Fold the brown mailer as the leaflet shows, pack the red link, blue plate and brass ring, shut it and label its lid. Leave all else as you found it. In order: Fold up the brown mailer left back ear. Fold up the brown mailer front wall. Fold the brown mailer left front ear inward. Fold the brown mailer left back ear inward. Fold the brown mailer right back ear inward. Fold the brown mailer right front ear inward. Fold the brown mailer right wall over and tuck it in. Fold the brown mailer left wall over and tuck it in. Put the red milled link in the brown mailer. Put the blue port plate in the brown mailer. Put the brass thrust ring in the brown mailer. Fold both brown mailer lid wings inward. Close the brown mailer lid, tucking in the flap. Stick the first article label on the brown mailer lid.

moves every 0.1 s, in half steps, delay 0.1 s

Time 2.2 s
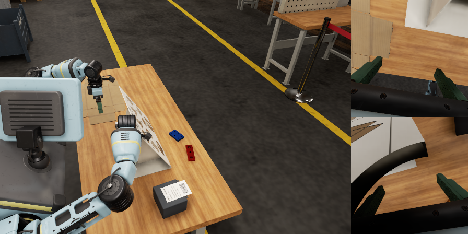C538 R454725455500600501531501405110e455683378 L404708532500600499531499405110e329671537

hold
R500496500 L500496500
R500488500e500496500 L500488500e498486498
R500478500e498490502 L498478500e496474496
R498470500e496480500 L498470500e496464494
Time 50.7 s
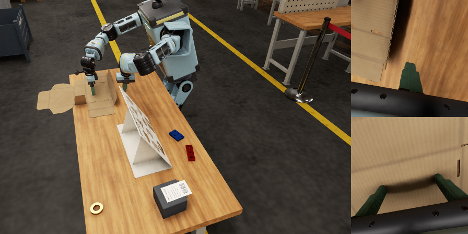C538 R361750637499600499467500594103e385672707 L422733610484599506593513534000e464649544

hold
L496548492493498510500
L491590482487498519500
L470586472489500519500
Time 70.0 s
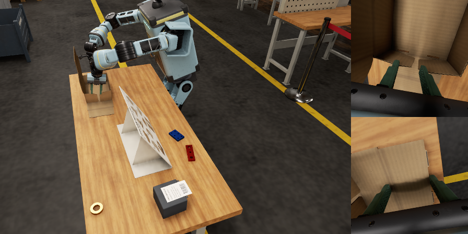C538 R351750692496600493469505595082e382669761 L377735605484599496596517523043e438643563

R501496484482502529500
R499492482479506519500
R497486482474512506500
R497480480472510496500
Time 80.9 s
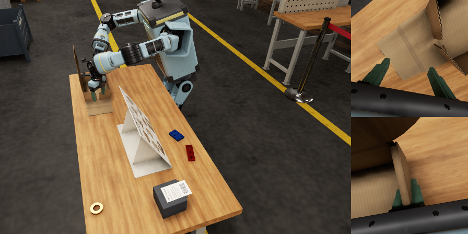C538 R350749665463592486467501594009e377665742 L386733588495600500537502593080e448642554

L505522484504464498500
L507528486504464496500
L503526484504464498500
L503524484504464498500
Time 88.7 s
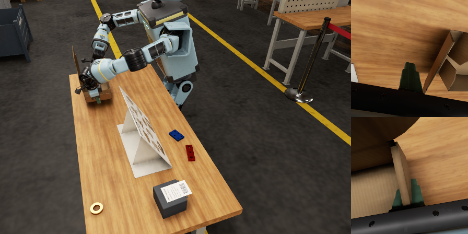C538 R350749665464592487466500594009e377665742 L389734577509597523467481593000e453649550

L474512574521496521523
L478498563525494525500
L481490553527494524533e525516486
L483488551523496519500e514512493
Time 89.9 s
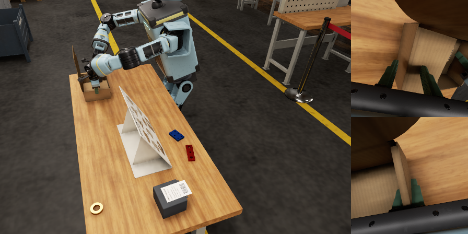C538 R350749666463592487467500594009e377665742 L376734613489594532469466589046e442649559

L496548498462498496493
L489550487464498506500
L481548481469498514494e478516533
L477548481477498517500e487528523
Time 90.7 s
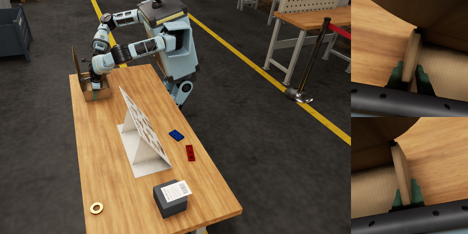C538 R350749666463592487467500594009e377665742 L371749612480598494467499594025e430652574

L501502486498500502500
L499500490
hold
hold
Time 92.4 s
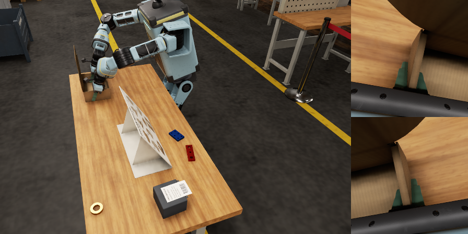C538 R350749666463592487467500594009e377665742 L369751609463592487467500594010e433655570

R516456505502500496500 L518462503500500498500e507468488
R529416510505500486506 L527426508504500492506e511442483
R533400514505502482500 L533410510505500486500e515434483
R529414518507508478500 L535418512507500480506e515444485
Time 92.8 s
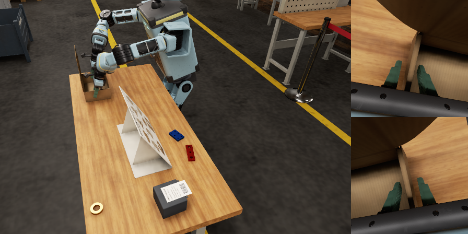C538 R354737667470595489467500594034e376659745 L373740610469594489467500594034e434649568

R515438515503520482500 L523428511509500475500e510456491
R503460514497530488500 L514440507508500473500e504470500
R497472514497534490500 L508466506507502482500e500486502
R493470516497536490500
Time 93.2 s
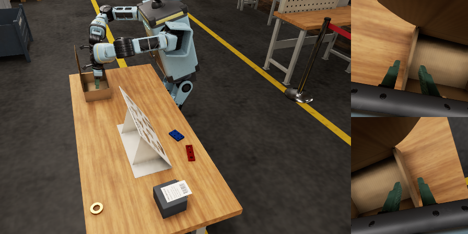C538 R356724671479598494483503599034e376652748 L378725612485599494467500594040e437639566

R493476516495538490500
R489472517496538492500
R489474519498536492500
R489476519498536492500
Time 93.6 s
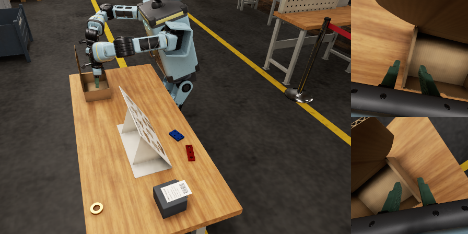C538 R354717674484599496512506599034e376649751 L378724612486599495467500595040e437638566

R489476519496536492500
R489476519496536492500
R489476519497536490500
R489474519495536490500 L500502500
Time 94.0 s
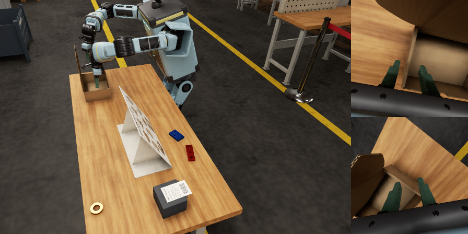C538 R352711679490599497539507592034e377647755 L378724612486599495467500595040e437638566

R491474519496536492500
R489474521498536492503
R489476519498536492500
R489476519496536492500
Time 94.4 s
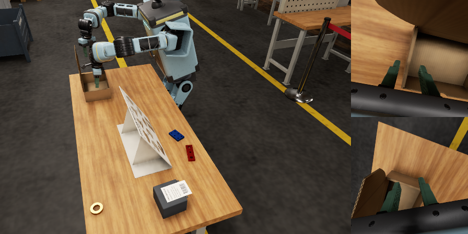C538 R349705683495600496563506577037e377646758 L378724612486599495467500595040e437638566

R489474519496536492500
R489474519498536492500
R489476519498536492500e505486512
R489474519496536492500e505484516
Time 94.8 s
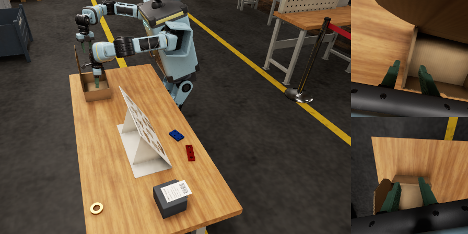C538 R347699687500600494582504557037e378644761 L378724612487599495467500595040e437638566

R489474521496536492500
R491478519498532492500
R493484510498520496500
hold
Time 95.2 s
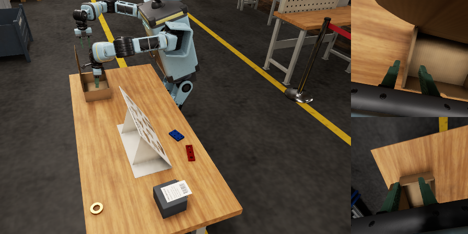C538 R345694691503599490594500534037e379641764 L378724612486599495467500595040e437638566

R500502500
hold
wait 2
R502500500
R502500502
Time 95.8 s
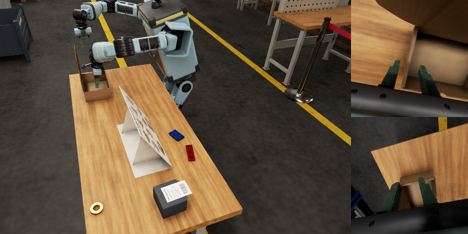C538 R345694691503599490594500533037e380641765 L378724612487599495467500595040e437638566

hold
hold
hold
L533480476500508498500
L563458452500516498503
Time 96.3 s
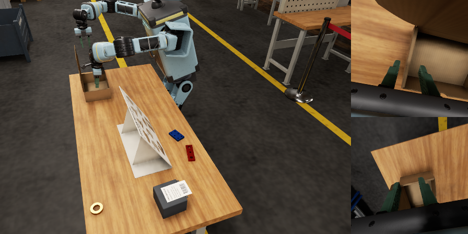C538 R345694691503599490594500533037e380641765 L378724612487599495467500595040e437638566

L575450442500518498500
L579452441500518496500e581466441
L577452441500518496500
L573452444498518498503
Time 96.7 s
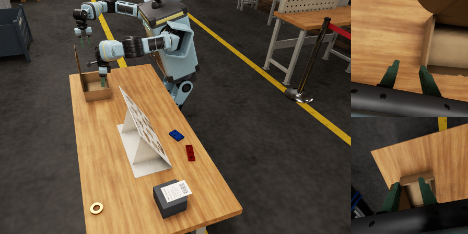C538 R345693691503599490594500533037e380641765 L393715600488599497480501598043e452632552

L575454444498520496500
L577452443500520496500
L577450441500518496500e608496464
L575452442500518496500e609500472
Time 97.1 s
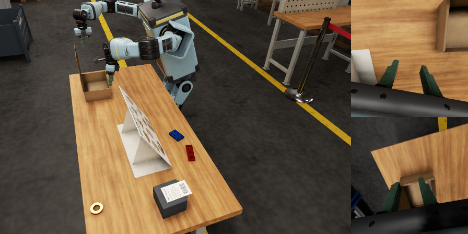C538 R345694691503599490594500533037e380641765 L410704588489599498494501600046e474629542

L575452444498520498500
L577454441498520498504
L579462439500520496500
L578472435500520496506
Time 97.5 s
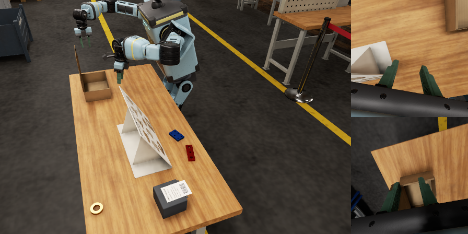C538 R345694691503599490594500533037e380641765 L426693575489599499509502600046e499633537

L580484433498520496500
L580496433498522496500
L578510431498522496500
L576524431498520496500
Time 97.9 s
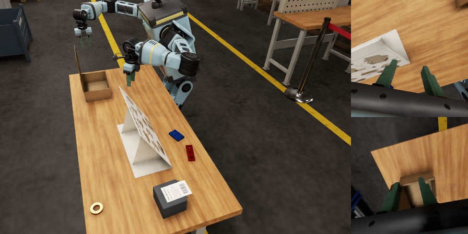C538 R345694691503599490594500533037e380641765 L444689561491600500525502597052e522646539

L574538432498520496500
L570548434498520496504e568560540
L566554436500518496500e564544540
L566554438500518496500e558520539
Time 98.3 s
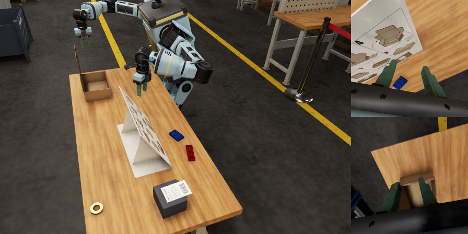C538 R345694691503599490594500533037e380641765 L460697547493600500540502592056e539660546

L568554438498518496500e554514539
L569554440498518498503e550522541
L571552442498520498500e542522540
L575552444498520498500e538514538
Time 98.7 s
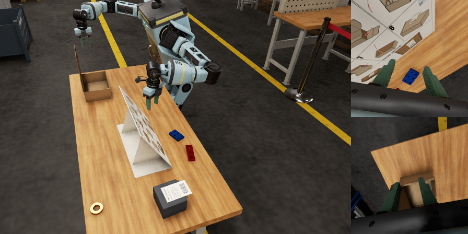C538 R345694691503599490594500533037e380641765 L475709533496600501552501585059e551665555

L575548448498518498500e534508534
L579548449498520498500e530508534
L581544451498520498500e526510531
L581542453498518498504e521504525
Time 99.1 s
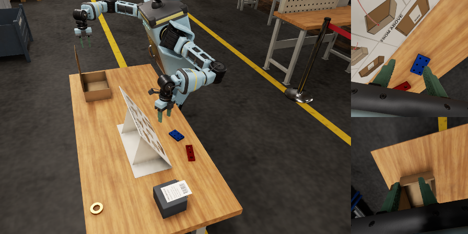C538 R345694691503599490594500533037e380641765 L493720521497600501564501576059e559668563

L583542453498518498500e519502523
L585542453498520498500e517502521
L586542455500520496500e511500513
L580536457498518496500e506500508
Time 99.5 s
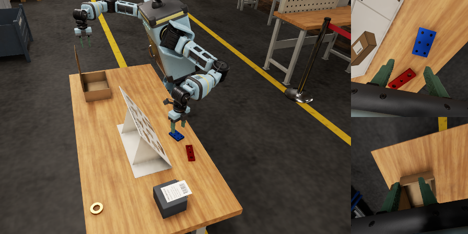C538 R345694691503599490594500533037e380641765 L511729511499600500575501566063e563669569

L549522473498510498500
hold
hold
hold
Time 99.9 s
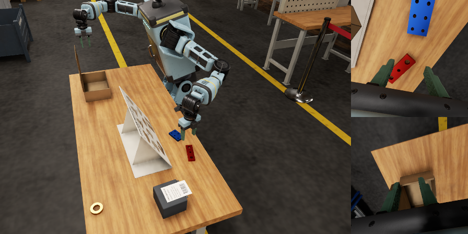C538 R345694691503599490594500533037e380641765 L523734505500600500580500560063e564669570

L500500500
hold
L502506494500508500500
L505516482500524500500
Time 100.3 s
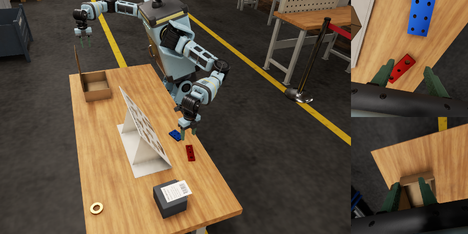C538 R345694691503599490594500533037e380641765 L523734505500600500580500559063e564669570

L506524470500534500500
L506528468500536500500
L506528470500534500500e481506483
L508526469500534500500
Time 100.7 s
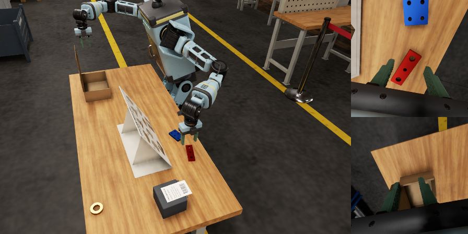C538 R345694691503599490594500533037e380641765 L524740499500600500593500538063e561668566

L508526469500534500500
L506528472498534502500
L505536480498526500500
L503546490500512500500
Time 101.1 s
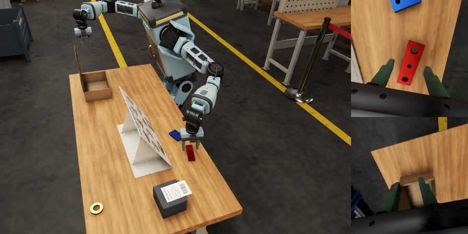C538 R345693691503599490594500533037e380641765 L526746493500600500599500514063e556669561

L502538496
L500518498
hold
L500504500498500500460
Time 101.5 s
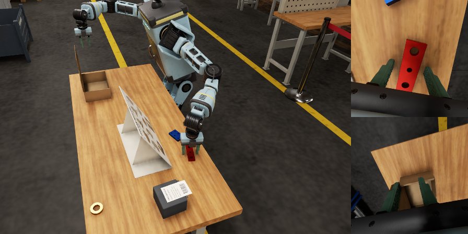C538 R345694692503599490594500533037e380641765 L526752492500600500599500511063e553670559

L500504500500500500460
L498504500500500502460
L500504500500500502460
L502504500500500500490
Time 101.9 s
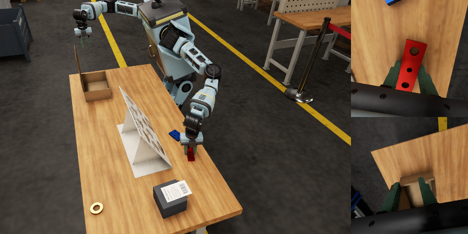C538 R345694692503599490594500533037e380641765 L526752492500600500599500510036e553670559

L502504500500500500490
L502480500500500500490e509502510
L502438500
L500406500
L500396502
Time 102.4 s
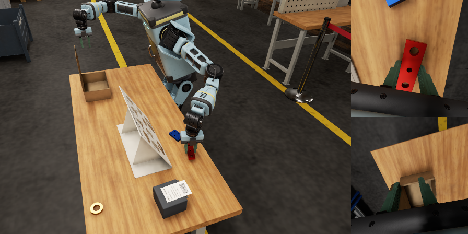C538 R345694691503599490594500533037e380641765 L526746492500600500599500510036e555669560

L500420502
L500464500
hold
L500500498
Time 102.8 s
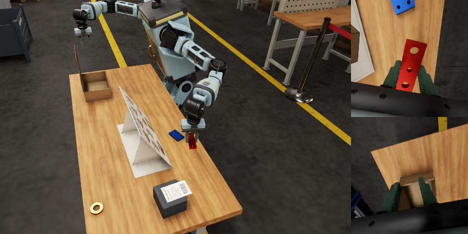C538 R345694691503599490594500533037e380641765 L526730492500600500599500510036e558664561

hold
R500500500
L494496504500498500500e502508506
L470482528500488500500
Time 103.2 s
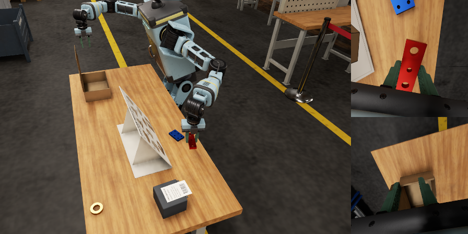C538 R345694691503599490594500533037e380641765 L526730492500600500599500511036e558663561

L441466552500478500500
L430458564500476500500e513500513
L428458564502476500500e506502508
L428458564502474500500
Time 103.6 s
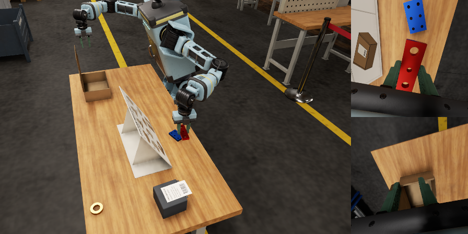C538 R345694691503599490594500533037e380641765 L515724501500600499597500523036e561664564

L428458564502474500500
L428456564500474502500e489504491
L428458564500474502500e485506487
L426458564502474500500e479498477
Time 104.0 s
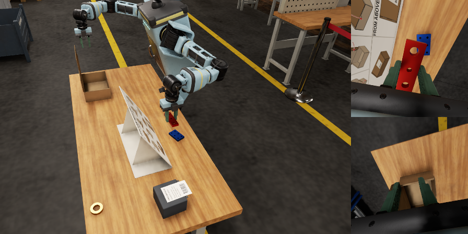C538 R345694691503599490594500533037e380641765 L497713517500600499590501544036e560664563

L426460564502474500500e470490470
L426460564502474500500e466488466
L428464566502474500500e458486462
L426468566500474500500e454482461
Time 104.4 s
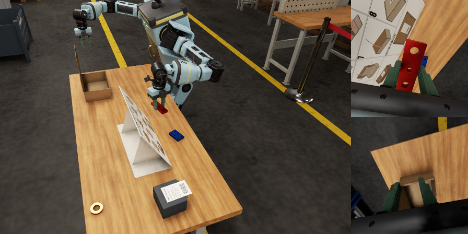C538 R345694691503599490594500533037e380641765 L481704531500600500579500561036e554662557

L426472566500474500500e445476457
L424474569502474502500e437470456
L424478569502474502500e431468458
L424484569500474500500
